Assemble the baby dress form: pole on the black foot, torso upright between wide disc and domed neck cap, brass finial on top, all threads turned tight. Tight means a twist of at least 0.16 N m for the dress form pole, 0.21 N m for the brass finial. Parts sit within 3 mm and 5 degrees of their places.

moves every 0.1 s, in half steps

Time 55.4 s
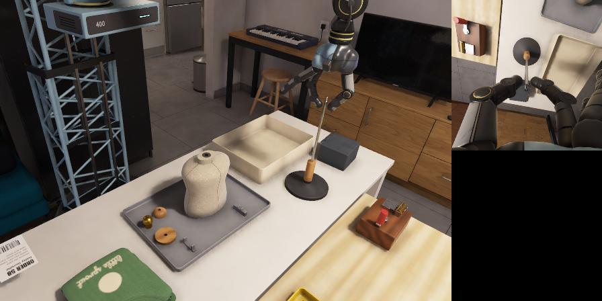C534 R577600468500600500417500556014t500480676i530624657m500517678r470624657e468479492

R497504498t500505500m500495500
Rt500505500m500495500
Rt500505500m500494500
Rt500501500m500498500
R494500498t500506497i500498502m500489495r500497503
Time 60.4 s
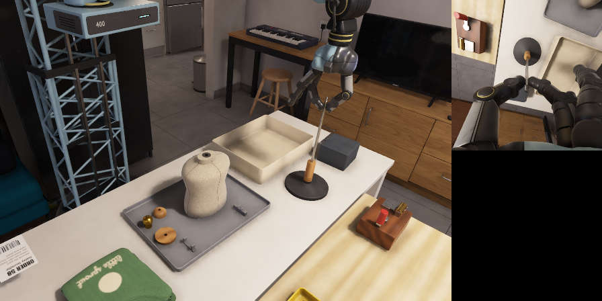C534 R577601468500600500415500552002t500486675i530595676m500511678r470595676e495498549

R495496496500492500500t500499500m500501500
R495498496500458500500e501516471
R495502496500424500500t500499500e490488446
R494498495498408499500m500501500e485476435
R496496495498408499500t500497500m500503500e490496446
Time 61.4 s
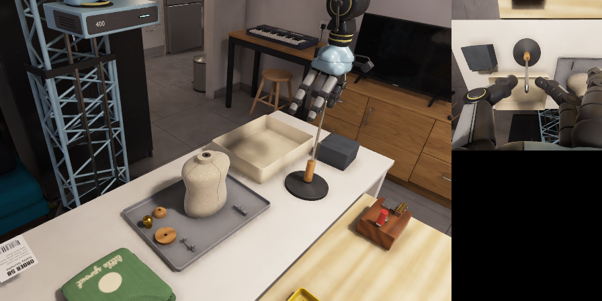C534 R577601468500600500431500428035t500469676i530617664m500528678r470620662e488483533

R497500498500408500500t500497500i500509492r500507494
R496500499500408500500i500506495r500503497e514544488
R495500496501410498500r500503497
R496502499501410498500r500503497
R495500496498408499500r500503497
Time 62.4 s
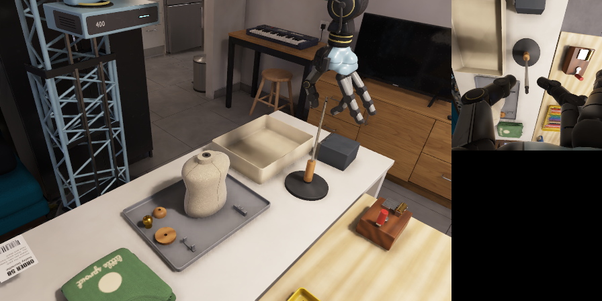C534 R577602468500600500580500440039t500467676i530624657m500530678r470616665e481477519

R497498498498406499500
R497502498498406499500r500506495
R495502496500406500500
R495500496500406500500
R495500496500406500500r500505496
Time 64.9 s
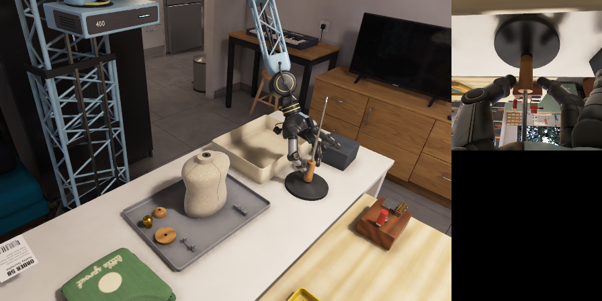C534 R576657469538581455577500564039t500467676i530624657m500530678r470625657e497506550

hold
R496500495t500503500m500497500
R499500492t500505500m500495500
Rt500505500m500495500
Rt500505500m500495500
Rt500505500m500495500
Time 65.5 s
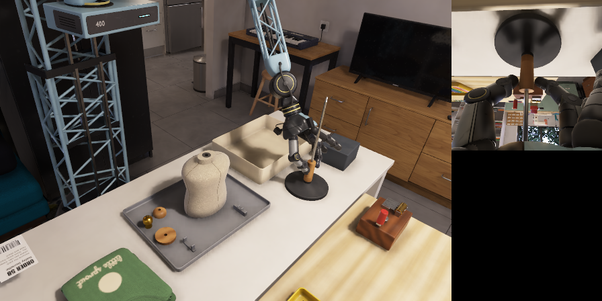C534 R577657469538581455577500564030t500472676i530624657m500525678r470625657e497506549

Rt500505500m500495500
Rt500505500m500495500
Rt500504499m500493498r500499501
R497502498t500514494i500495505m500477490r500494505
R497504498500502500500t500524489i500493506m500463481r500493506
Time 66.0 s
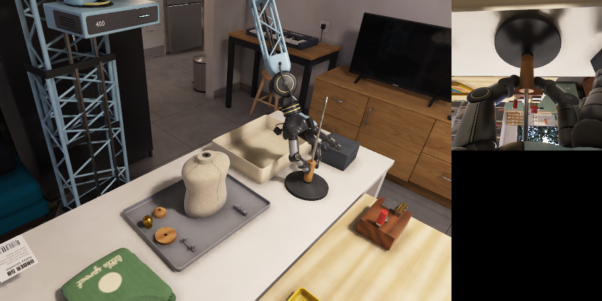C534 R577657469538581455577500564021t500476676i530622659m500521678r470622659e497506549

R497502498500512500500t500527487i500493506m500460478r500492506
R498502499500522500500t500527488i500492506m500459479r500492506
R499500502500528500500i500492506r500492506
R499500502500530500500i500492506r500492505
R500502500500530500500i500492505r500492505
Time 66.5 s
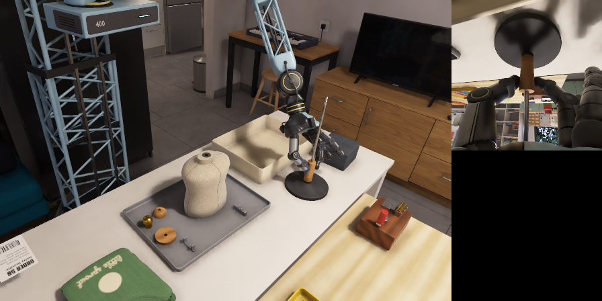C534 R577657468528581448589500546020t500477675i530611668m500520677r470609668e498511557

R500502500500530500500i500492505r500492505
R502502501500530500500r500492505
R502502501500530500500i500494504r500492505e508588540
R502502501500528500500i500495503m500460479r500493504
R502502501500528500500
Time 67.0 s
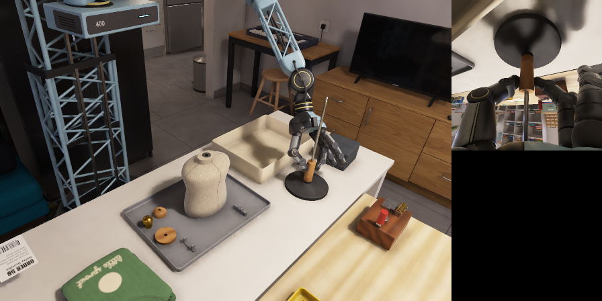C534 R577657468513581443598500522019t500477675i530601674m500520677r470598675e499519564

R502502501500528500500i500499500
R502502501500530500500
R503502502500530500500i500499500
R503502502500528500500i500497501
R502502501500522500500
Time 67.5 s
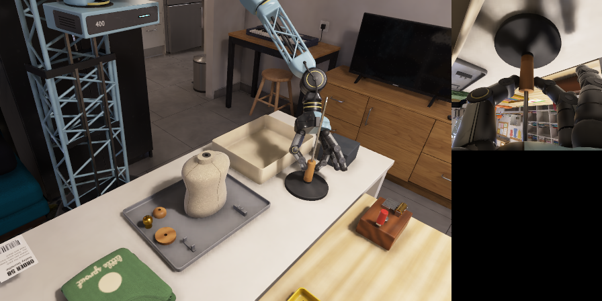C534 R577657468498581441600500497020t500477675i530598675m500520677r470597676e500528565

R502502501501516498500i500497501
R494500501500492500500i500497501
R494500501500488500500
hold
hold
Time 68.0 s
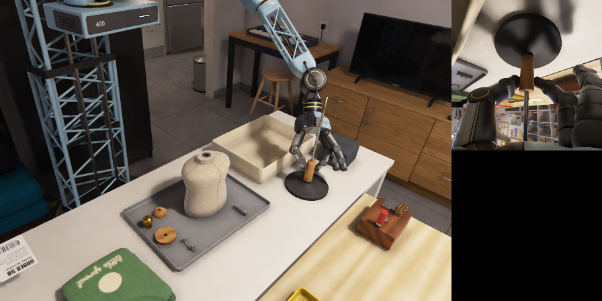C534 R577657468499581441600500499020t500477675i530595676m500520677r470597676e500528565

hold
R496498502t500514495m500478491
Rt500500499m500499500
Rt500499500m500500501
R498496503m500500499
R498490506t500499500m500499499
R497480510m500499499
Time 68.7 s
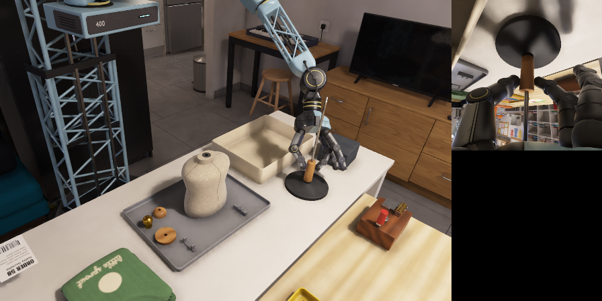C534 R577656470499581441600500499025t500475676i530595676m500524678r470597676e500527566

R498464520t500495500i500502499m500503500r500502499
R497446525t500491500i500515492m500509500r500514492
R498424523503494500500t500488500i500517491m500512500r500520487
R496406516507488500500t500488500i500516490m500512500r500520487
R494394505512484501500t500488500i500515489m500511500r500514490e489432495
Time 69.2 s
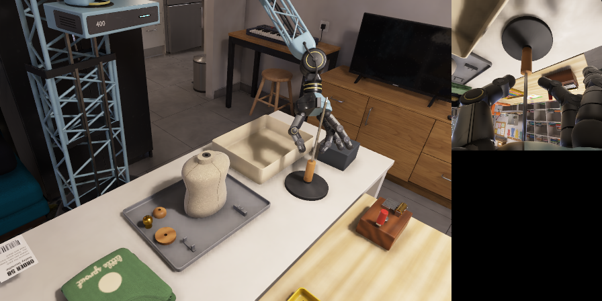C534 R577643475501581442600500502043t500466676i530609669m500532678r470612667e498511571

R490394497514482501500i500513490m500508500r500509493e487428481
R476406492514480501500i500509493r500505496e484426471
R456420486515480503500i500505496
R432438481515478503500i500503498
R413458474516476504500m500501500r500502498
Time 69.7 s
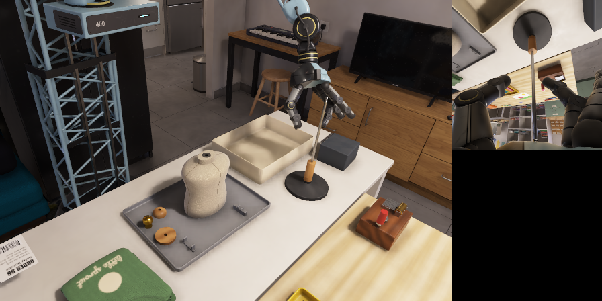C534 R569618475510588454598500522062t500456676i530624657m500542678r470623659e489479561

R398478474518476506500
R397494472520474507500
R400504475520474507500
R404508476519474508500r500503497
R406510477519474508500
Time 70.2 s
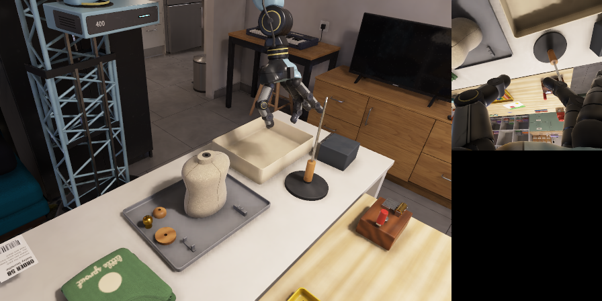C534 R545616470514595470589501545063t500456676i530625657m500542678r470623659e473458534

R408510478519474508500
R407510475517474510500
R408510473517472510500
R407510468518470513500
R404512463518468513500e475516435
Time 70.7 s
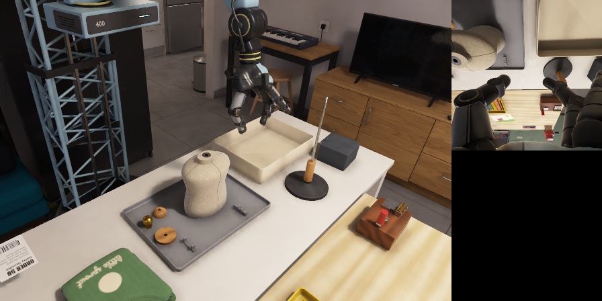C534 R525617466512598485577501564063t500456676i530625657m500542678r470622659e457450508

R403512450515466513500e477520439
R403514443513464512500e477524439
R404514431511460513500
R408514422507458510500
R416512415505458506500
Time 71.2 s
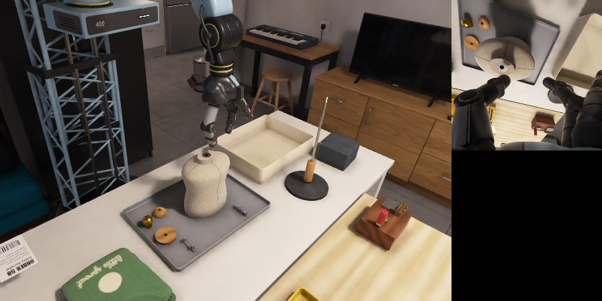C534 R499620450502600498548501588063t500456676i530625657m500542678r470622659e441452486

R424512411504460505500
R426512407502460504500
R428510409502460501500
R427512410500462500500
R425514409498462499500e483528466
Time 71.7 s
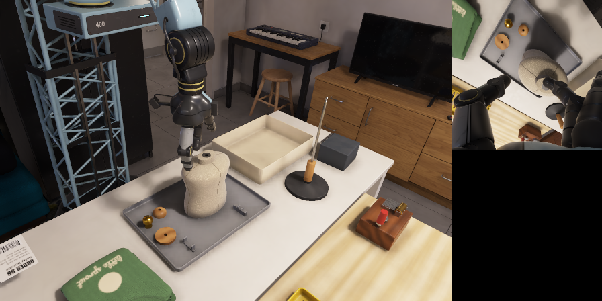C534 R481622427500600500513500599063t500456676i530625657m500542678r470622659e423458468

R430530413498464499500e490538466
R437548420500466500500e497550463
R446572434500468500500
R459590451498470499500
R475602470498474499500
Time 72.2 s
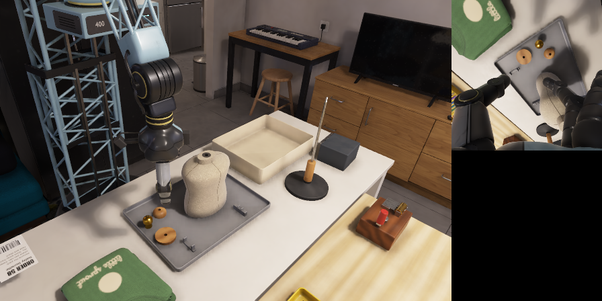C534 R466636408500600501482499598063t500456676i530625657m500542678r470622659e412473453

R489602487498478499500
R497592498498482499500
R497578500497486500500
R497558500497492500500
R500538500
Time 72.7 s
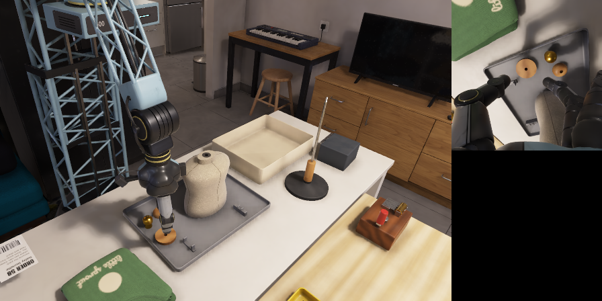C534 R465657406500600500467500594063t500456676i530625657m500542678r470622659e414490445

R500522500500500500500
R498510499
hold
hold
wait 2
R497504500
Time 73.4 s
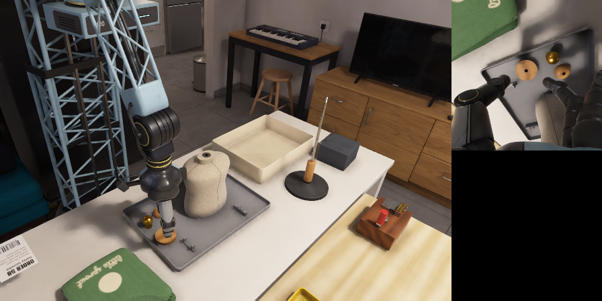C534 R465660407500600500467500594063t500456676i530625657m500542678r470622659e415492445

hold
hold
R498502499
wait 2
R497516498
R498530496
R498546496503498500500
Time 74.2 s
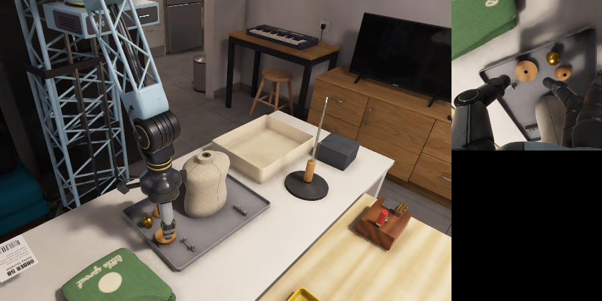C534 R465663407500600500467500594063t500456676i530625657m500542678r470622659e415495444

R500550497
R497548500
R498538499
R498528499
R497518498
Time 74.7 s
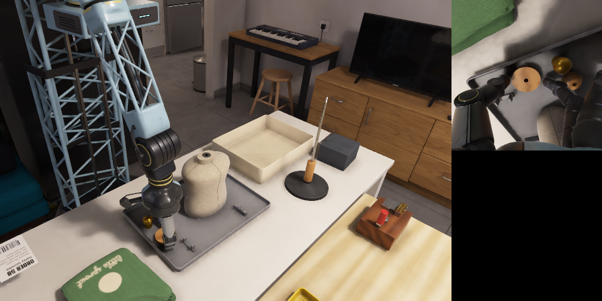C534 R465673406500600501466499594063t500456676i530625657m500542678r470622659e416504442

hold
Rt500499500
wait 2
Rt500503500m500497500r500502498
R498506499t500505500m500495500
hold
Rt500505500
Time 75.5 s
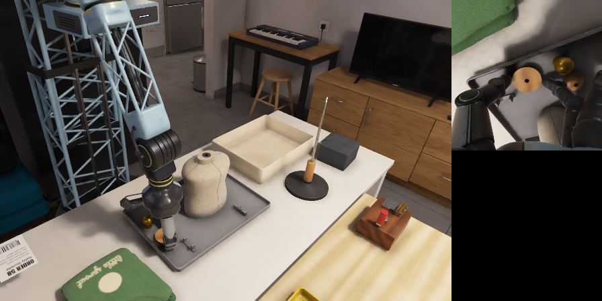C534 R465673406500600501466499594059t500458676i530625657m500540678r470621660e416505442

Rt500505500m500495500
Rt500505500
hold
Rm500494499
Rt500510498i500496503m500483497r500499500
Rt500517496i500492507m500473493r500496503
R494504501t500519495i500492506m500473492r500493505
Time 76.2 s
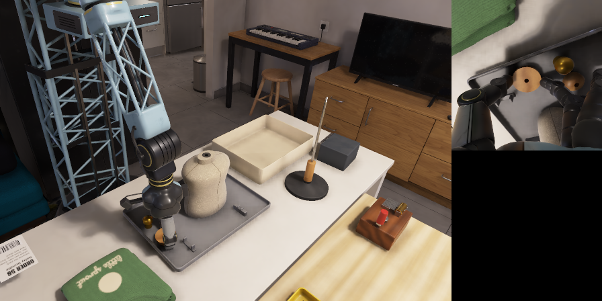C534 R466673406500600501466500594051t500461676i530620661m500536677r470615665e416504442

Rt500521495i500492506m500472492r500494504
R496500499i500492506m500473492r500497502
R497496500i500492505r500499500
R498492499i500492505
R497488498i500492505
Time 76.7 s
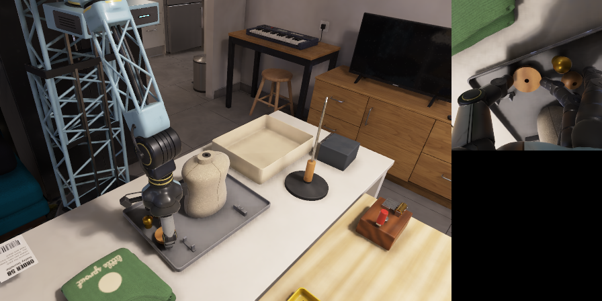C534 R465672406500600501466499594050t500462676i530607670m500536677r470603673e416503442

R497482498i500492505r500504497
R497476500i500492505e549472525
R497466500
R496454502502502501500
R490442510502504501500
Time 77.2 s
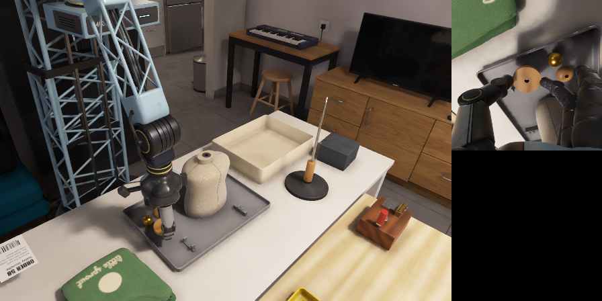C534 R465662407500600501467499595050t500462676i530599675m500536677r470602674e415496444

R484436526500506500500
R477434545500510500500
R470434562501514498500
R461442575503516500500
R456448582502516501500
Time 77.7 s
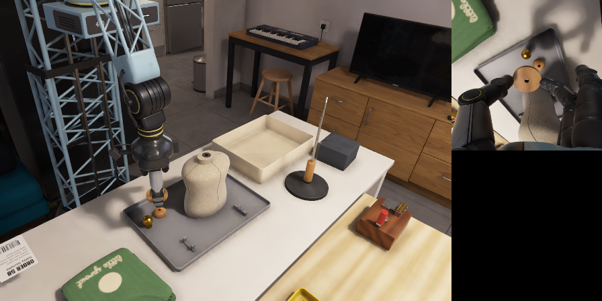C534 R458646422500600500478500598050t500462676i530598675m500536677r470602674e413476452

R458452586502518501500
R465452586502520501500
R482446583503520500500
R503438574503520500500
R536436553502520501500e579438589
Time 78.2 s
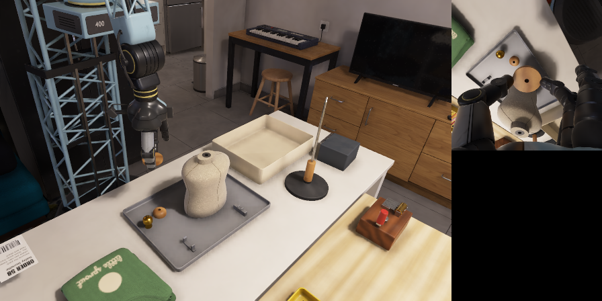C534 R454631443501600500496500600050t500462676i530598675m500536677r470602674e414456465

R565438529502520501500e587452585
R589444507502520501500
R592452492503520500500
R591458487503516500500
R589462485501514498500
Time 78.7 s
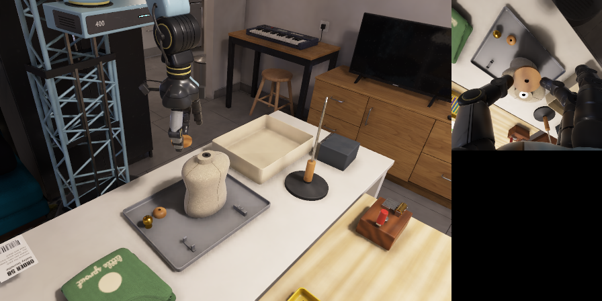C534 R476617444500600501512499599050t500462676i530598675m500536677r470602674e423448477

R583472488500512500500
R571488490500510500500
R549512491500508500500
R526528491
R508532496
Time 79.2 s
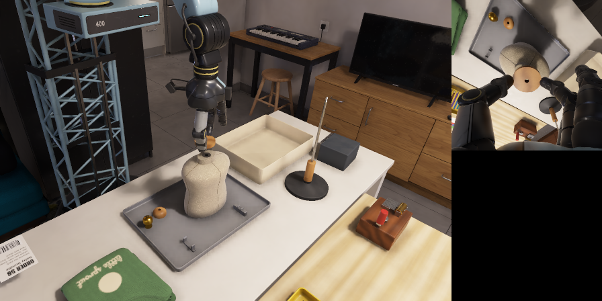C534 R491618442500600500520500598050t500462676i530598675m500536677r470602674e432452479

R500526500
R498516499
R497506498
hold
R496500499500502500500
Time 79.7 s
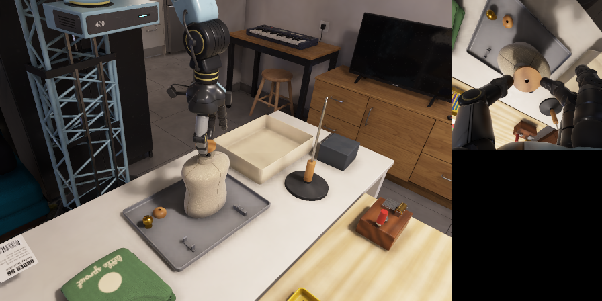C534 R491620442500600500520500598050t500462676i530598675m500536677r470602674e433454478

R497502498
R497502498
hold
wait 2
R495500496
hold
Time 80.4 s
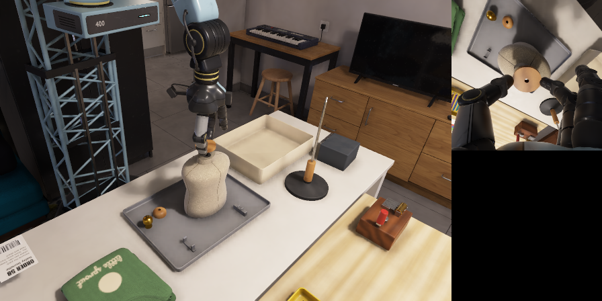C534 R491620442500600500520500598050t500462676i530598675m500536677r470602674e433454478

hold
hold
R500510497t500518495i500500499m500475493r500506496
R501518496t500515496m500479495
R501524496t500513497i500499500m500482496
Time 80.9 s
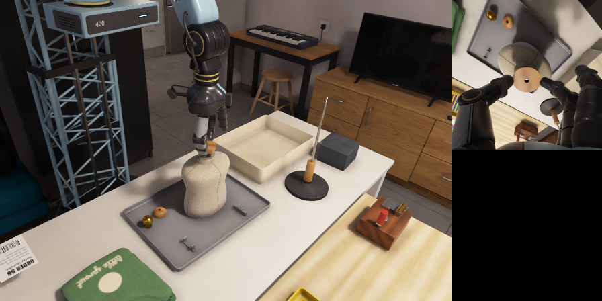C534 R491622441500600500520500598051t500462676i530598675m500536678r470602674e434455477

R501524496t500512497i500497501m500483496
R500520497t500511498m500485497
R497518498t500510498
R497516498m500486497
R497514498
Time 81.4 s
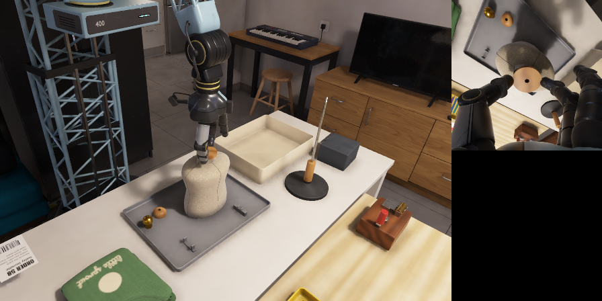C534 R492626441500600500520500598051t500462676i530595676m500537678r470603674e436458476

R496516499t500509498m500487497
R496516499501500498500
hold
R497504498m500487498
R502488501
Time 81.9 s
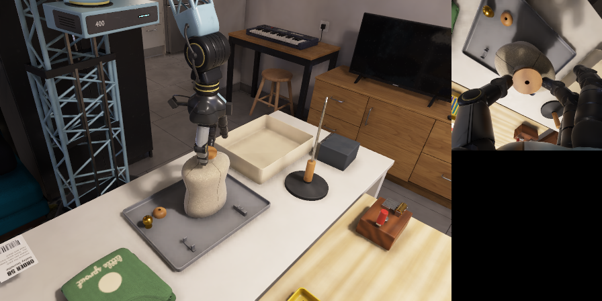C534 R492627441500600500520500598052t500462676i530595676m500537678r470603674e436459475

R510472503
R531458508e554488556
R554454514500502500500e566494559
R579452517500504500500e572498561
R591452521500506500500
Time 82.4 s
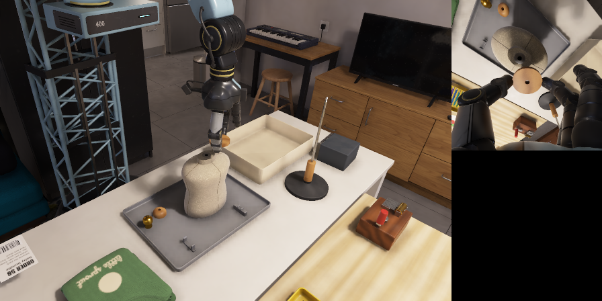C534 R503617444500600500522500598052t500462676i530595676m500538678r470603674e439455482

R594452523500506500500
R596450524500508500500
R597450523500508500500
R595450522501508498500
R595450522501508498500
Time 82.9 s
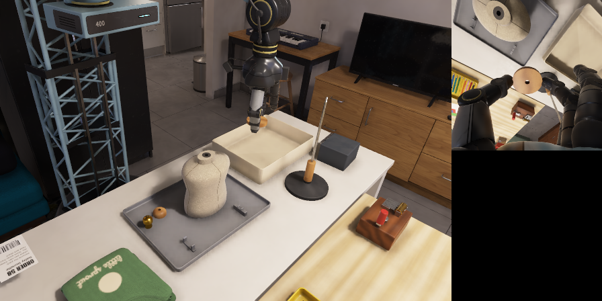C534 R528604450500600500528500596052t500462676i530595676m500538678r470603674e448454491

R594450523501508498500
R596452524500508500500
R597452523500508500500
R597452523500508500500
R595450522501508498500
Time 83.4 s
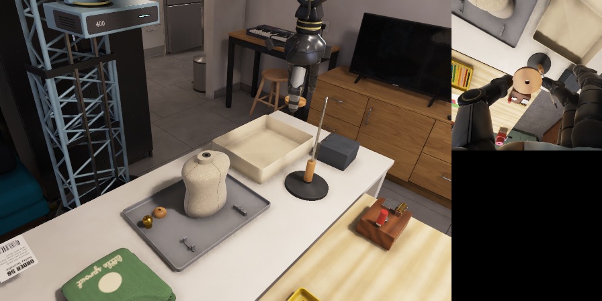C534 R554591457500600500536500593052t500462676i530595676m500538678r470603674e459459499

R594452523501508498500
R594452523501506498500
R591462524500506500500
R584472521
R561500514501504498500
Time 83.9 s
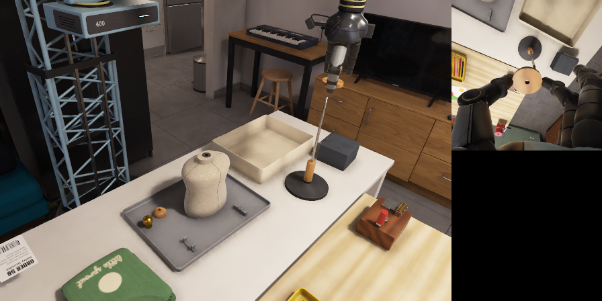C534 R579580463499600500541500591052t500462676i530595676m500538678r470603674e471471504

R537524507
R513534502
R501528498
hold
hold
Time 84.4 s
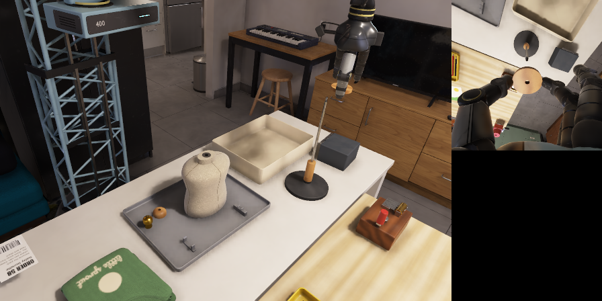C534 R585585465500600501542500591052t500462676i530595676m500538678r470603674e475478504

hold
R494502498
R493502500
R483506503
R473512507498500499500
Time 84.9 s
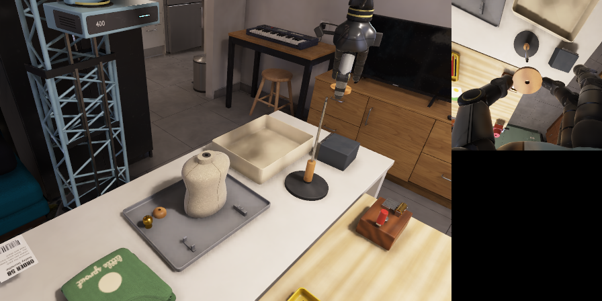C534 R584586465500600501542499591052t500462676i530595676m500538678r470603674e474477504

R462518512
R461520514
R471518509
R486514502
hold
